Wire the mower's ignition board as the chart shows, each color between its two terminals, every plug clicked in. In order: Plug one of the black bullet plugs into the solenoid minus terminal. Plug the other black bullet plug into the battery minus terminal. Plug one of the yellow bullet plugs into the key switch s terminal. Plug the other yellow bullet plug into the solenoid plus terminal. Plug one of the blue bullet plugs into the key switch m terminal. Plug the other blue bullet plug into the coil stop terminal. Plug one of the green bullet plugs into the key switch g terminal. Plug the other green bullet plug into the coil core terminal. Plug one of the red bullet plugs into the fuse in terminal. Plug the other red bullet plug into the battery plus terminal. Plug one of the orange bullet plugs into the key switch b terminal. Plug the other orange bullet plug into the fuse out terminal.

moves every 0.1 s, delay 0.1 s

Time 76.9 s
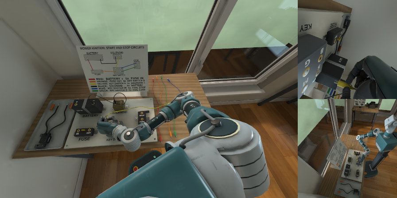C558 R443631300469537587406500467000t518536606i518556608m507544567r490542559l479541553e548611312 E471557

hold
hold
hold
hold
hold
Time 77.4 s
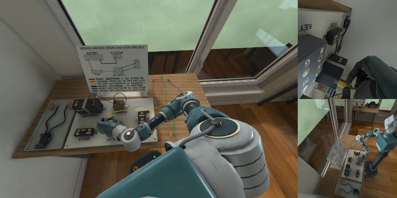C558 R443631300469537587406500467000t518536606i518556608m507544567r490542559l479541553e548611312 E471557

hold
R500513497501500500500
R500525495502500501500t500505498i501495497m500500499
R500525495502500501500t500506497i501494496m500501498r500500499l500500499
R500517497r500501498
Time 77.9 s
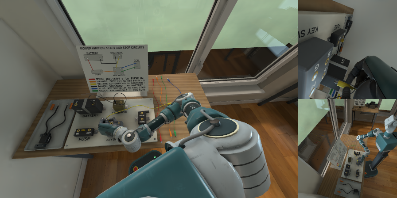C558 R443637299469536588406500467000t518536606i519556608m507544566r490542559l479541553e550614309 E471557

R499511499t501506497i501494497m500501498l500501498
R499508499m500500498r500501498
R499505499
R500503499
Rt502508497i502492496
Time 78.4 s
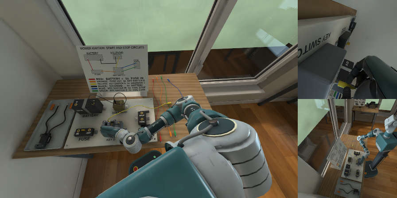C558 R443642299469535588406499467000t517536606i519556608m507545563r490543556l478542551e550615308 E471557

Rt502509496i502491495
Rt502510495i502490494
Rt502512494i501488493
Rt503518489i503483488
Rt504523484i503478483
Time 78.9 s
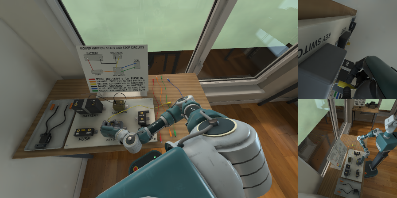C558 R443641299468535588406499467000t518536606i523557609m507545563r490543556l478542551e550615308 E471557

R502502499497500500500i501477481
R501500500493500501500t506523484
R500502499493500502500i505478482
R500504498496500503500e504497501
R500506497498499503500e504499500
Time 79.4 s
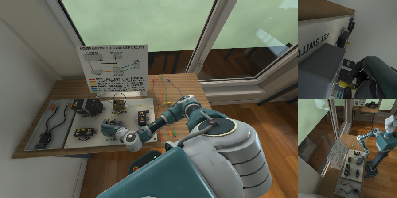C558 R443642299468541585406495467000t516537606i519556608m507545563r490543556l478542551e552614309 E471557

R500508497499499503500
R500508497498500503500
R501509498498500503500
hold
hold
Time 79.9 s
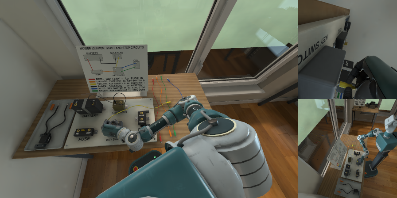C558 R443644299465541584406488467000t515537606i518556608m507545563r490543556l478542551e553614308 E471557

hold
hold
hold
hold
R499505497
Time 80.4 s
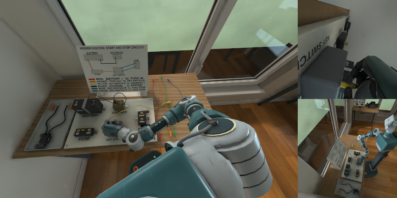C558 R443644299465541584406488467000t515537606i518556608m507545563r490543556l478542551e554614308 E471557

Rt509523484
R498506496
hold
hold
R498507496t506523484
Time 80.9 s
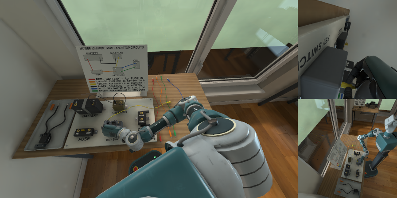C558 R442644299465541584406488467000t514537606i519556608m507545563r490543556l478542551e553614308 E471557

R497507497
R496507497
R495506498
hold
R496506498
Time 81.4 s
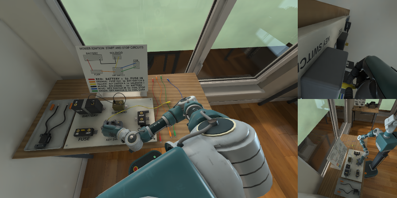C558 R442644299465541584406488467000t513537606i519555608m507545563r490543556l478542551e552615308 E471557

hold
hold
hold
R499502498t506517490i503484489
R500500499t502505498i501495498
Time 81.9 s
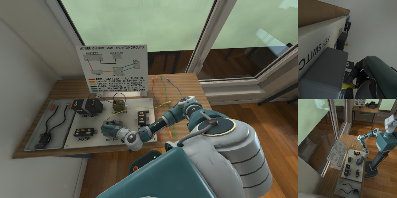C558 R441645299465541584406488467000t512537606i519555608m507545563r490543556l478542551e552615308 E471557

R500499499t500499500i500501500
R501499497t500498500
R503498491501501500500t500498500i499502500
R505495484t500498500i499502500
R507488478t501494500i499507499m500499502r500499502l500499501e500504495
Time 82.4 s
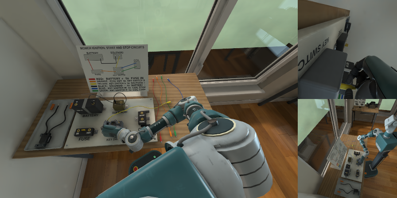C558 R443644297465541584406488467001t512534606i518557608m507545563r490543556l478542551e553616306 E471557

R509483477500499500500t503495500i499508499m500499506l500498503e501502497
R509487481500494502500t504497500m500498507r500498506l501497504e509495502
R510495486501489503500t504499500i500502500m500499507r500499504l501499505
R514499489501483503500m499500505
R518499490501479503500m499501504r500500502l500500503
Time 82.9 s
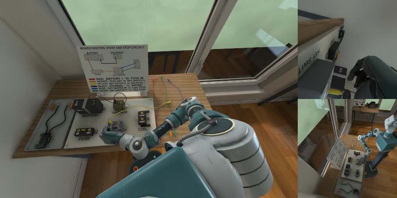C558 R448639288455540580411486457009t516529606i518565607m507543571r490541562l479539556e560612308 E471557

R520499493501477501500
R520500499502476499500r500500502l500500502
R519500506502476496500r500500502
R520502513502477494500t501500500l500500501
R522503518503478491500r500500502
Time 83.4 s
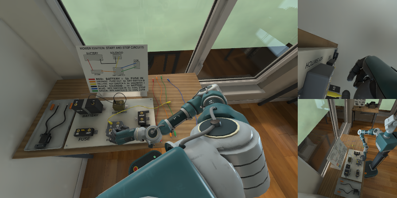C558 R457638287427539556435488425010t517529606i518564608m506543574r490541564l479539559e578592314 E471557

R524504522503479489500r500499501
R526503525502481487500
R528503526502482485500
R530501527502483484500e514471499
R532501529501484483500e511476498
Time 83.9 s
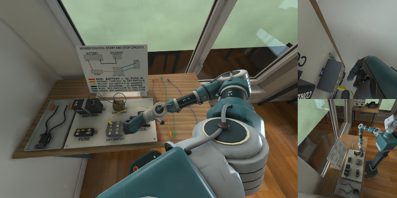C558 R470640298422554531464502407010t518529606i518564608m506543574r490540566l478539559e588574315 E471557

R535502529501486481500e508479499
R535501529502486480500
R535501528503487478500
R536501528503488476500
R535503527503488475500
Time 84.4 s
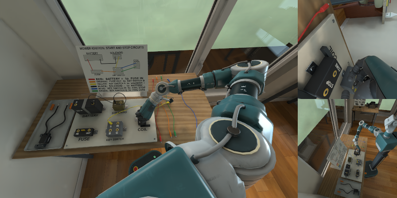C558 R490642312439577515492512401010t518529606i518564608m506543574r490540566l478539559e590565315 E471557

R534504527504488474500
R534504526505488472500
R534505526506488471500e478493517
R533506524507489470500
R530508522507489470500
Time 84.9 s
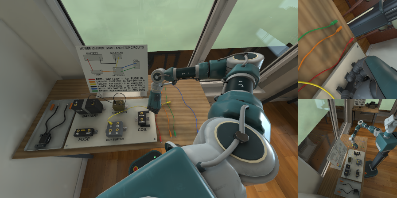C558 R510645326478597512520517404010t518529606i518564608m506543574r490540566l478539559e581562322 E471557

R527510519507489470500
R523511517507488471500
R518511512507489474500
R514511509506490478500
R510509505505492483500
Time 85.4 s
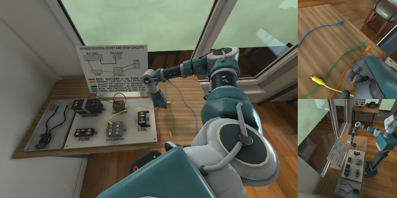C558 R524650335522595523546511412010t518529606i518564608m506543574r490540566l478539559e566564330 E471557

R506506503503494488500
R502503501502497494500
hold
hold
hold
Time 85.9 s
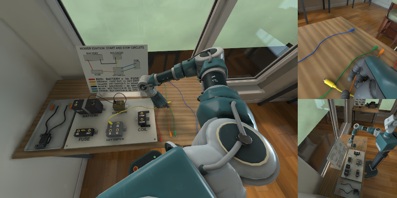C558 R527652337533590529553507416010t518529606i518564608m506543574r490540566l478539559e562566331 E471557

R508505503498499499500
R516510507497498497500t500505499i500496499m500500499r500500499l501500499
R519514509496498497500t500502500i500498500m501500500r500500501l501500500
R517516508496499498500t500503499i500496499r499500500e498504500
R511516504t501508497i502492496m500500498r500501498l500500498
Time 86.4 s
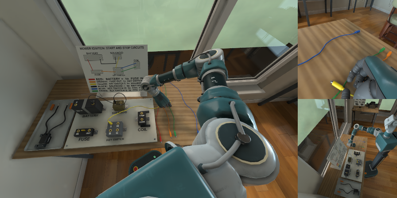C558 R534658340536590524555501417006t518532606i518562607m507543574r490540566l479539559e562568331 E471557

R505514501500499499500t500499500i500499500m500500501r500501500l500500501
R501512499t500503499i500496499m500500499r500500499l500500499
R500509499t499496503i499505503m500500502r500500502l500500501
R500505499
R500502499i499504502l500500501
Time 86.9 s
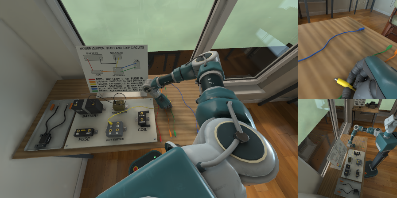C558 R536664341537590525556500417002t518535605i518561607m507543574r490540566l479539559e560570331 E471557

Rt499496502
hold
Rt499495503
hold
hold
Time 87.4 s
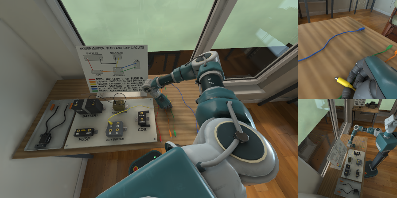C558 R536664341536590525556500417004t518534605i518561608m506543574r490540566l479539560e560570331 E471557

R501501500t499495504
R503500501t499494504
R503500501t499494504
hold
hold
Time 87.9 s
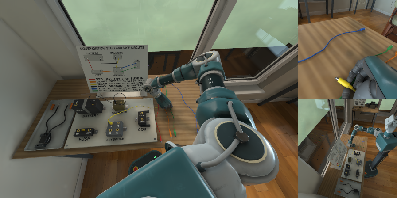C558 R537663342536590525556500417005t517533606i518562608m506543575r490540566l479539560e561570331 E471557

Rt500501502i501495500
R501502500t501502501i501494500
Rt501503500
Ri500497499
Rt500499500i500497498m500500499r500500499
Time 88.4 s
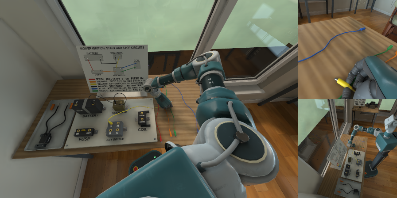C558 R537663342536590525556500417001t517535605i518558609m506543574r490540566l479539560e561570331 E471557

Rt501502499i501495497m500500497r500500497l500500498
Rt501504498i502493496l501500497
Rt501505499m500500497r500500497
Ri501494497m500500497r500500497l501501497
Rm500500497
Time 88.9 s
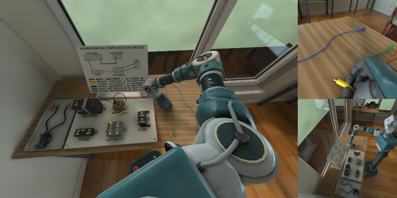C558 R537663342536590525556500417000t518535604i520556608m507543570r490540562l479539556e561570331 E471557

Rm500500497r500500497l500500498
Rt501505499i501493497m500500497r500500497l500500498
hold
R501499498m500500497r500501497l500501498
R500495499
